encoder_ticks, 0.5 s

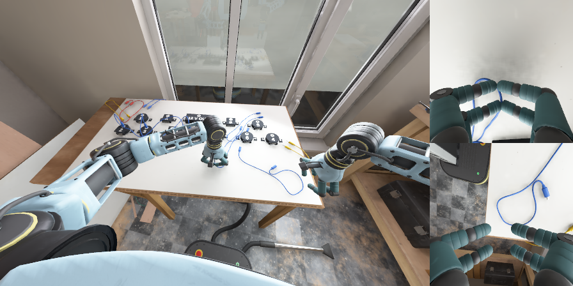R joints 106 68 -116 121 -91 77 -144, 406 -265 116, 0 0 -100, 96 27 0, 26, tips 19 -21 109, 19 21 109, -19 21 109, -19 -21 109. L joints 55 27 -70 93 59 -94 -29, 466 89 27, 0 0 -100, -3 100 0, 0, tips 19 2 109, 19 -14 109, -19 -6 112, -19 7 112. Torso joints 693. Base. Head 12 50. Camera 129 15 588, 62 13 -77, 21 -98 0
3251,2818,731,3420,1017,2927,408,26,19,-21,109,19,21,109,-19,21,109,-19,-21,109,2677,2358,1252,3104,2724,983,1715,0,19,2,109,19,-14,109,-19,-6,112,-19,7,112,693,0,0,2048,2184,2622

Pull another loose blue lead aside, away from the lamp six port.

3251,2818,731,3420,1017,2927,408,25,19,-20,109,19,21,109,-19,21,109,-19,-21,109,2699,2361,1271,3126,2747,946,1724,1,19,-10,98,19,7,91,-19,15,88,-19,-15,88,693,0,0,2048,2184,2622
